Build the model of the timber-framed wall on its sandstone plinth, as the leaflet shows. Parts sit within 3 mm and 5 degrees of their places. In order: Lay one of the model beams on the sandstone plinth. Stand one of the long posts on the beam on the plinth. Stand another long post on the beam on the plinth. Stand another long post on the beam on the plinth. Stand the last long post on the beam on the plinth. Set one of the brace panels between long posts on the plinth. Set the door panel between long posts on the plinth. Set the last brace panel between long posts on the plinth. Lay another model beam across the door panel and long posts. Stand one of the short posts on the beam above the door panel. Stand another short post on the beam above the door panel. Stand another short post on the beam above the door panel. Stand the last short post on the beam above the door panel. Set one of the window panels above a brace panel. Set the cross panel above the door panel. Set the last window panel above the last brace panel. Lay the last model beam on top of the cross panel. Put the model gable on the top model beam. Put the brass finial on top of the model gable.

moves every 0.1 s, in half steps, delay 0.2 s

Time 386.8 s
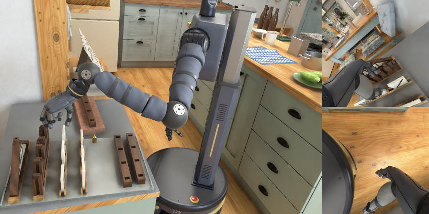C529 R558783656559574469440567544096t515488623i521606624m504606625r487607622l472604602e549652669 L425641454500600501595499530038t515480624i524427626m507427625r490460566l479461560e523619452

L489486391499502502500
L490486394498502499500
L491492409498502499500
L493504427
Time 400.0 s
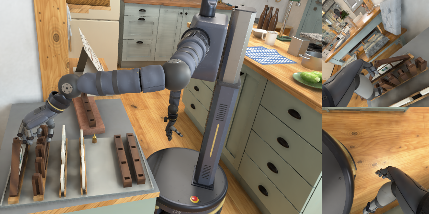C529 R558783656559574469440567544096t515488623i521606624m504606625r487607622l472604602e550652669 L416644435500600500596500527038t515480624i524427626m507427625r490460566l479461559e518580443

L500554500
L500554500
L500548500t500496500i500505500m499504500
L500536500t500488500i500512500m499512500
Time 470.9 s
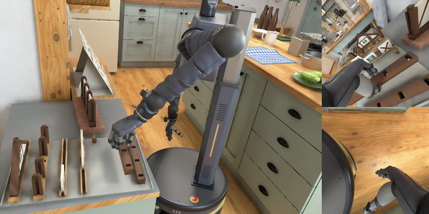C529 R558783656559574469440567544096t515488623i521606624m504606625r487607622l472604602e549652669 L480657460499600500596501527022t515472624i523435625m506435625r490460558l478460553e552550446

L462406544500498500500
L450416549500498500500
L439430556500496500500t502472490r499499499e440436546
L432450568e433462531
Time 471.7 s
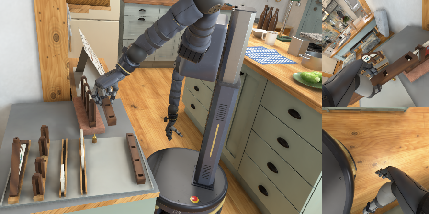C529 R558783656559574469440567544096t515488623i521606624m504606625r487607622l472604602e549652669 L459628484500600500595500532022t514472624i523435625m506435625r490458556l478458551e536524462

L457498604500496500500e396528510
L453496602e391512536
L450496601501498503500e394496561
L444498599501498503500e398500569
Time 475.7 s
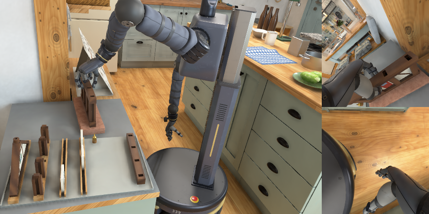C529 R558783656559574469440567544096t515488623i521606624m504606625r487607622l472604602e549652669 L433639534500600499593501536035t514478625i523429626m506428625r490458558l478460552e479544481

L501434498r500501505l501500504
L500424500r500500502
L500422500r500500502
L500432500l500500501
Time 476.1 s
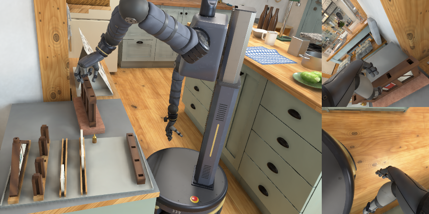C529 R558783656559574469440567544096t515488623i521606624m504606625r487607622l472604602e549652669 L433630534500600499593501536035t514478624i523429626m506428625r490460564l479461558e483540479

L500448500
L500466500
hold
hold
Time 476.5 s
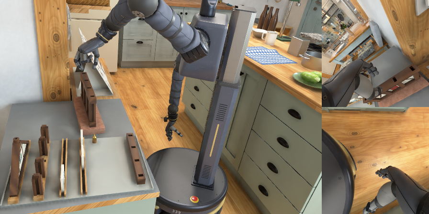C529 R558783656559574469440567544096t515488623i521606624m504606625r487607622l472604602e549652669 L433616534500600499593501536035t514478624i523429626m507428625r490460566l479461560e489535476

hold
L498498499
L495494492499500502500
L487484478499498504500
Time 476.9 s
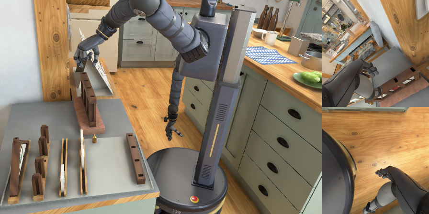C529 R558783656559574469440567544096t515488623i521606624m504606625r487607622l472604602e549652669 L433614534500600499593501536035t514478624i523429626m507428625r490460566l478461560e490534476

L478472462498496506500
L470458444498494510500
L463448427498492512500
L462442407496490511500
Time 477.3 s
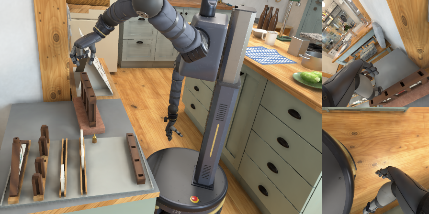C529 R558783656559574469440567544096t515488623i521606624m504606625r487607622l472604602e549652669 L429609528497600498593504538035t514478625i523429626m507428625r490460566l478461560e492534473

L463438392496488511500
L468436379496488511500e558526447
L477442368496488511500e561536446
L485450362497488507500
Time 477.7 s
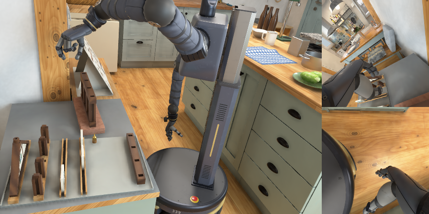C529 R558783656559574469440567544096t515488623i521606624m504606625r487607622l472604602e549652669 L421597507488599495589513544035t514478625i523429626m507428625r490460566l478461560e502538463

L494464361499488504500
L500482363499492502500
L503500373500494500500e537582458
L504516386501498496500e524580470
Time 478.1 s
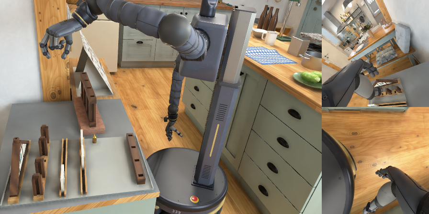C529 R558783656559574469440567544096t515488623i521606624m504606625r487607622l472604602e549652669 L418587478484599493584517551035t514478625i523429626m507428625r490460566l478461560e514549451

L501528404503502493500
L498542427503506491500
L490550447503510491500
L485552467503514491500e480578503
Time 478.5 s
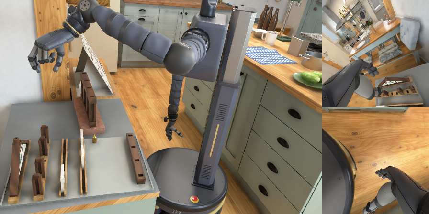C529 R558783656559574469440567544096t515488623i521606624m504606625r487607622l472604602e549652669 L419591455488599496585513552035t514478625i523429626m507428625r490460566l478461560e519567444

Re501500498 L480550484503516491500e469572510
L475546499501518492500
L472538511500518494500
L472532517500518494500
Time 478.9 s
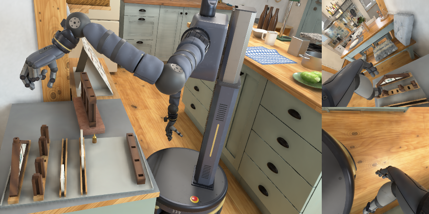C529 R558783656559574469440566544096t515488623i521606624m504606625r487607622l472604602e549652668 L415602449494600500590505542035t515478625i523429626m507428625r490460566l478461560e515584444

L475526521500518494500
L478518519500514496500
L484512515499510497500
L489506511498506499500
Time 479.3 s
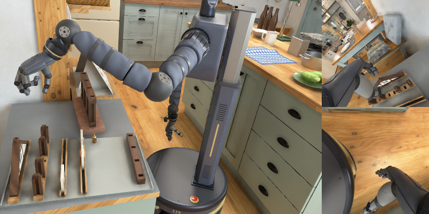C529 R558783656559574469440567544096t515488623i521606624m504606625r487607622l472604602e550652669 L410609453499600501595500530035t515478625i523429626m507428625r490460566l478461560e507593449

L496502505500504500500
hold
hold
L501500498i500499500
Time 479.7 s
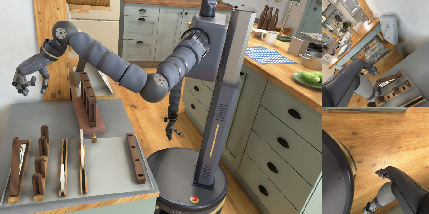C529 R558783656559574469440567544096t515488623i521606624m504606625r487607622l472604602e550652669 L408610454500600500597500525035t515478625i523429626m507428625r490460566l478461560e503595451

L506508485t500501500i500498500m500499500
L513520466
L522534442
L525542426e561450469
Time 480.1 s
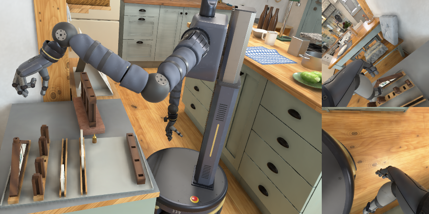C529 R558783656559574469440567544096t515488623i521606624m504606625r487607622l472604602e550652669 L408611452500600500597500525036t514479624i524427626m507427625r490460566l478461560e504595450

L525542426e560402471
L523538434e545376483
L523536432e527402495
L526544420e517450500
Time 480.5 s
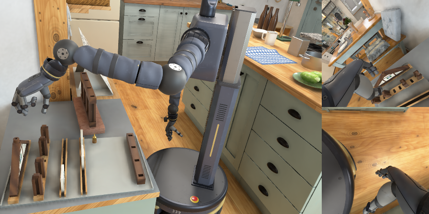C529 R558783656559574469440567544096t515488623i521606624m504606625r487607622l472604602e549652669 L414620438500600500597500525037t514479624i524427626m507427625r490460566l478461560e516583444

L527552410
L530556407
L530560415
L523566434
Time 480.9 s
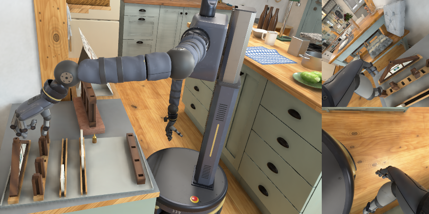C529 R558783656559574469440567544096t515488623i521606624m504606625r487607622l472604602e549652669 L419630420500600500597500526037t514479624i524427626m507427625r490460566l478461560e519570443

L515572454
L508564478
L503546493
L502528501
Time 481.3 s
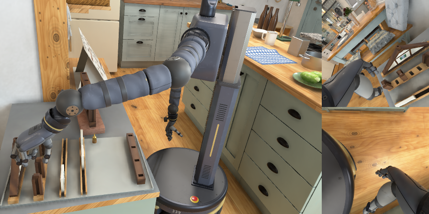C529 R558783656559574469440567544096t515488623i521606624m504606625r487607622l472604602e549652669 L423644407500600501597500526037t514479624i524427626m507427625r490460566l478461560e518577443

L501516503
L499508502
hold
L500498500499498502500
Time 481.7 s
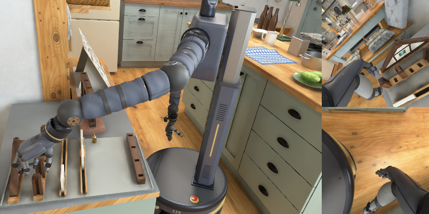C529 R558783656559574469440567544096t515488623i521606624m504606625r487607622l472604602e549652669 L424650407500600500597500526037t514479624i524427626m507427625r490460566l478461560e517581444

hold
L500498500500500500500
hold
hold
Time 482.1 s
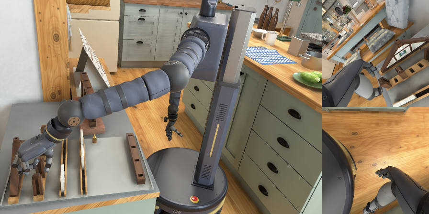C529 R558783656559574469440567544096t515488623i521606624m504606625r487607622l472604602e549652669 L424650407499600500596501526037t514479624i524427626m507427625r490460566l478461560e517581443

hold
L499512504
L498524506
L499538504
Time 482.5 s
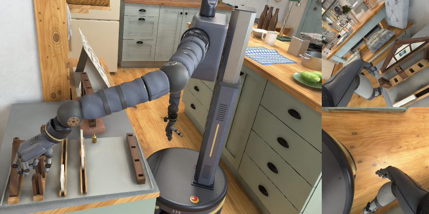C529 R558783656559574469440567544096t515488623i521606624m504606625r487607622l472604602e549652669 L424650407500600500597500526037t514479624i524427626m507427625r490460566l478461560e517581444

L498544499
L499546502
L499536502t501495500i500505500m500505500
L500526500t501489500i500512500m500512500
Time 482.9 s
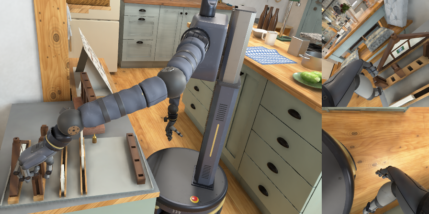C529 R558783656559574469440567544096t515488623i521606624m504606625r487607622l472604602e549652669 L423659408500600500597500526037t514479624i524427626m507427625r490460566l478461560e516586444

L500518500t501493499i500503499m500503499r500500499l500500499
L500510500t500498500i500503500m500503500r500501500l501500500
Lt500494498i500505499m499504498r500500499
Lt501485496i499511498m499510497r500500498l500500498
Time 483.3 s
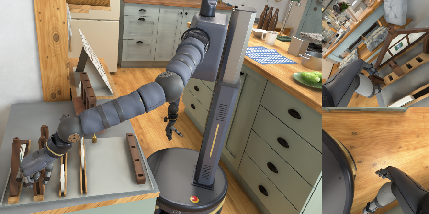C529 R558783656559574469440567544096t515488623i521606624m504606625r487607622l472604602e549652669 L423664408500600500597500526024t515472624i524433625m507433625r490460566l478461559e515590445

Lt502475492i498514496m499513495r500500497l500500497
Lt502475491r500500497
Lt502482494i499509497m500508497r500500497l501499497
L500496500t502483495r500500497
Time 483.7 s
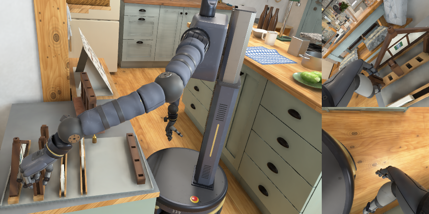C529 R558783656559574469440567544096t515488623i521606624m504606625r487607622l472604602e549652669 L423664408500600500597500526020t515471624i524436625m506436625r490460563l479461557e515591445

L500480500r500500497l501499498
L500460500r500499497l500500498
L502432501
L500408504t501483494i499504499m500512495r500499498l500500498
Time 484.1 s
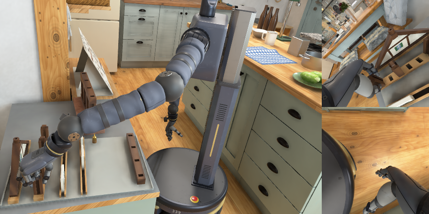C529 R558783656559574469440567544096t515488623i521606624m504606625r487607622l472604602e549652669 L423662408500600500597500526019t515470624i524438625m506435625r490460560l479460554e515590445

L500398517t500484495i499503500m500512496r500499498l500499498
L500400534
L499416559t499485495r500499499
L499434583500498500500t499483494i499505498m499514494l500499499
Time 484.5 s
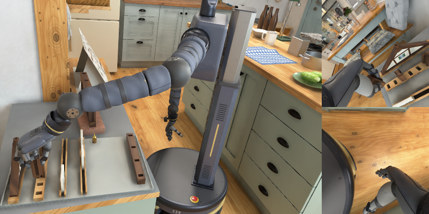C529 R558783656559574469440567544096t515488623i521606624m504606625r487607622l472604602e549652669 L423643410500600500597500526016t517469624i524440625m506434626r490459557l478459552e518578443

L499458600t500480493i498506498m499515494r499499499
L501474607500498500500t500478492i498507498m499516493r499499499
L500486609500498500500i499506498
L499488611500496500500t500478492m500517493
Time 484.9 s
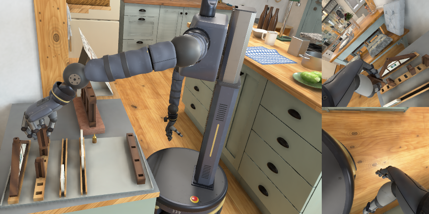C529 R558783656559574469440567544096t515488623i521606624m504606625r487607622l472604602e549652669 L423630428500600499596501527015t516468624i523441624m505435626r490458556l478458551e522561444

L497488610t499478492
L497488610
L499488611502498501500
L500488609502496501500t498480492i499500500m501516493
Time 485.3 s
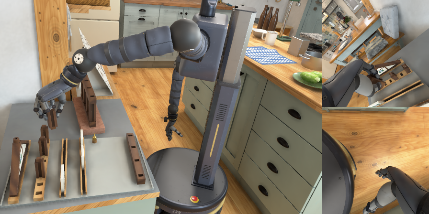C529 R558783656559574469440567544096t515488623i521606624m504606625r487607622l472604602e549652669 L423628452500600498596501529012t517467623i523444623m505434626r490457556l478458551e521551448

L500488609t498482493i500499500e470494512
L499488611e458486521
L497486610500498500500t498484494e450476531
L498486608500496500500t498483494m500519492e444466541
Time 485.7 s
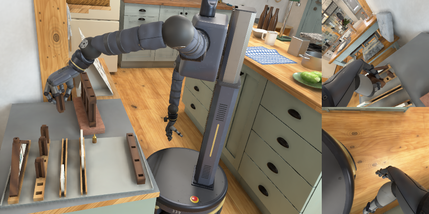C529 R558783656559574469440567544096t515488623i521606624m504606625r487607622l472604602e549652669 L423625475499600499595501531012t516466623i523444623m506433626r490457556l478458551e516549450

L499488611m500520491e443458551
L499488611502498501500m499519492e441456561
L499488611i499499501m499517493
L499486611500498500500
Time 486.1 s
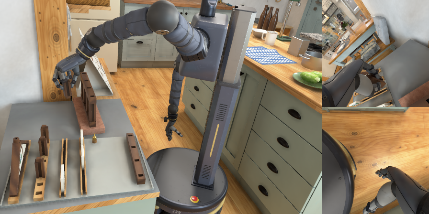C529 R558783656559574469440567544096t515488623i521606624m504606625r487607622l472604602e549652669 L422622502499600498594501533013t516466623i523445623m507433626r490457556l478458551e501540462

L499488611t498483494m500519492e444474571
L499488611500498500500m500517493e443502556
L498488608t498484495i500498501e442520547
L499488606503496499500t498485495i500497501m500516493e439528548
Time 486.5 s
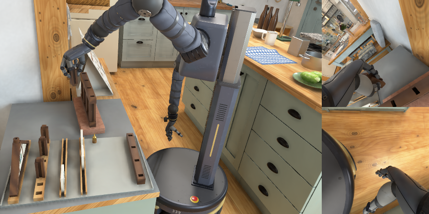C529 R558783656559574469440567544096t515488623i521606624m504606625r487607622l472604602e549652669 L422620522499600498594502534013t515466623i523444624m506433626r490457556l478458551e492534474

L498486608t498486495e443518562
L498488608502498501500t498487495i501496501e451508574
L499492600t498488496m499516494e456514571
L500498585500498500500m499516493e452546548
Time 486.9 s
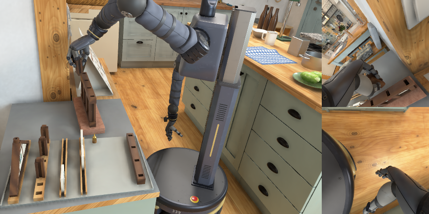C529 R558783656559574469440567544096t515488623i521606624m504606625r487607622l472604602e549652669 L422617546500600498593501536013t514466623i523444624m507432627r490457556l478458551e479538486

L501512556t499486495i500498501m499520491e456562526
L499528525t499486495i499501500e469558508
L499526508t499483494i499503499e483538500
L501518503t500482493e492520499
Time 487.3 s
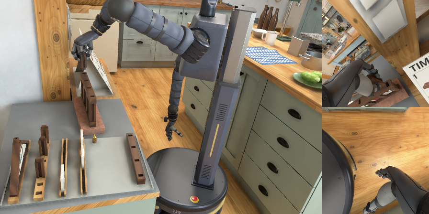C529 R558783656559574469440567544096t515488623i521606624m504606625r487607622l472604602e549652669 L422619561500600498593501537016t514468624i524441625m506433626r490457556l478458551e470546497

Lt500481493
Lm499519491
L500500500t500479493m499520491
Li499502499
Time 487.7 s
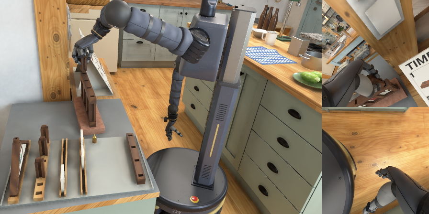C529 R558783656559574469440567544096t515488623i521606624m504606625r487607622l472604602e549652669 L422622562499600498593501537015t514468623i523442624m506434626r490457556l478458551e467551497

L500500500t501479492
hold
hold
L500500500500506500500t500486495i500499500m499517492
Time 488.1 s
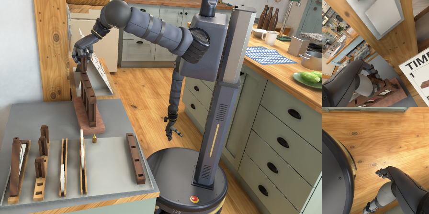C529 R558783656559574469440567544096t515488623i521606624m504606625r487607622l472604602e549652669 L422622562499600498593501537015t514468624i523442624m506434626r490457556l478458551e467551497

L501498503499510502500
L501498503499516502500
L501498503497520501500
L500498500498516499500
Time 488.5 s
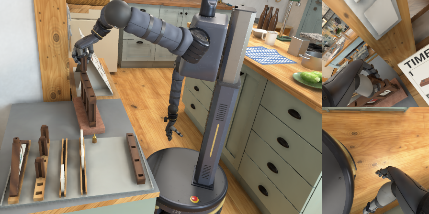C529 R558783656559574469440567544096t515488623i521606624m504606625r487607622l472604602e549652669 L422622562499600498595502532016t514468623i523441624m505434625r490457556l478458551e468551497

L499498502500512500500
L501498503500510500500t499484495i500501500m500517492
L501498503500508500500
Lt499483495
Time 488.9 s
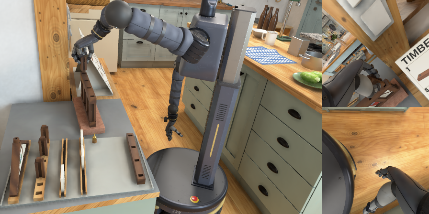C529 R558783656559574469440567544096t515488623i521606624m504606625r487607622l472604602e549652669 L422622563498600497598502521016t515468623i523441624m505434625r490457556l478458551e468551494

Lt500482494i500501500
Lt500481494m500518492
hold
hold
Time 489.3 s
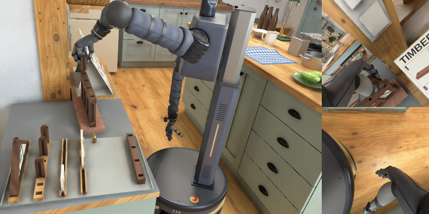C529 R558783656559574469440567544096t515488623i521606624m504606625r487607622l472604602e549652669 L422622563498600497598502519016t515469624i523441624m506435625r490457556l478458551e469551494

L500502500499502502500t500480493
L502506501497506503500
L502510501496508500500t500483495i500499500m498516493
L502510501t500484495
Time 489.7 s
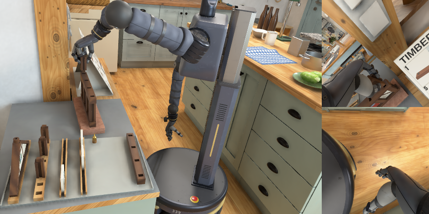C529 R558783656559574469440567544096t515488623i521606624m504606625r487607622l472604602e549652669 L422622563498600497598503518016t514469624i523442624m507435625r490457556l478458551e469551494

L500510500
L500510500
L499510502
L499512502
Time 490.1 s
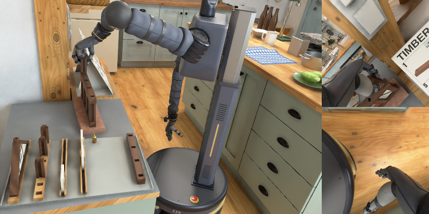C529 R558783656559574469440567544096t515488623i521606624m504606625r487607622l472604602e549652669 L422624563498600495599503514016t515469624i524441624m506435625r490457556l478458551e468551494

L500512500t500483494i499501500m500517493
L500510500
L500508500t500482494
Lt500480493i500502499m499518492
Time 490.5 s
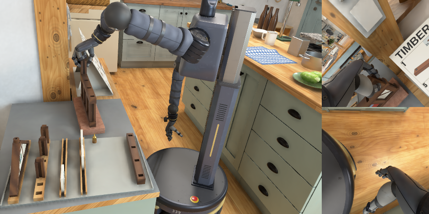C529 R558783656559574469440567544096t515488623i521606624m504606625r487607622l472604602e549652669 L422627563498600495599503515016t515469624i523441625m507435625r490457556l478458551e468552494

L500500500t500477492i500504499m499519491
hold
hold
Li499502499
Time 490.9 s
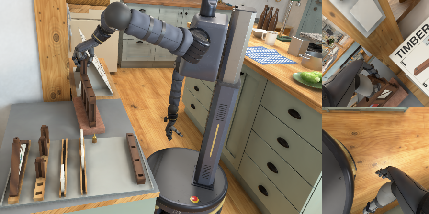C529 R558783656559574469440567544096t515488623i521606624m504606625r487607622l472604602e549652669 L422627563498600495599503515016t515469624i524442624m508435625r490457556l478458551e468553495

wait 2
Lt501480493m498517493
L500498500t500492498i500501500m499507498
Lt500501500i500499500m500499500
Lt500502500i500498500m501498500
Lt500503500i500497500m501497500
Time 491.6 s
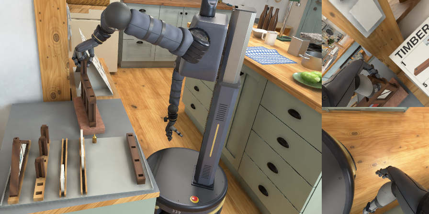C529 R558783656559574469440567544096t515488623i521606624m504606625r487607622l472604602e549652669 L422626563498600495599503515016t515469624i524441624m508434625r490457556l478458551e468552495

Lt500503500i500496500m500497499
Lt500508500i500489501m499493500r500500503l500502503
Li500490501m499496500r500501504l500501503
Li500492500m499498500r500502507l501502506
